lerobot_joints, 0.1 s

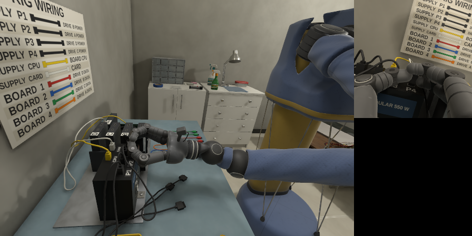R joints 67 3 120 108 -42 -15 23, 385 -998 970, 4 -99 16, -98 0 21, 0, tips 0 -13 158, 15 -2 157, -15 17 162. Torso joints 684. Base. Camera 787 -902 1231, -91 9 -41, 7 100 7
{"j1.pos": 66.8, "j2.pos": 3.0, "j3.pos": 120.4, "j4.pos": 108.2, "j5.pos": -41.6, "j6.pos": -15.1, "j7.pos": 23.4, "grip.pos": 0, "thumb_x.pos": 0.0, "thumb_y.pos": -12.8, "thumb_z.pos": 158.5, "index_x.pos": 15.2, "index_y.pos": -2.3, "index_z.pos": 157.1, "middle_x.pos": -15.2, "middle_y.pos": 16.7, "middle_z.pos": 162.4, "t1.pos": 684.0, "forward.pos": 0.0, "left.pos": 0.0, "turn_left.pos": 0.0}

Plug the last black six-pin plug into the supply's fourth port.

{"j1.pos": 66.3, "j2.pos": 3.2, "j3.pos": 120.5, "j4.pos": 107.5, "j5.pos": -41.5, "j6.pos": -14.5, "j7.pos": 23.0, "grip.pos": 0, "thumb_x.pos": 0.0, "thumb_y.pos": 0.3, "thumb_z.pos": 149.8, "index_x.pos": 15.2, "index_y.pos": -8.2, "index_z.pos": 153.1, "middle_x.pos": -15.2, "middle_y.pos": -0.5, "middle_z.pos": 153.7, "t1.pos": 683.6, "forward.pos": 0.0, "left.pos": 0.0, "turn_left.pos": 0.0}
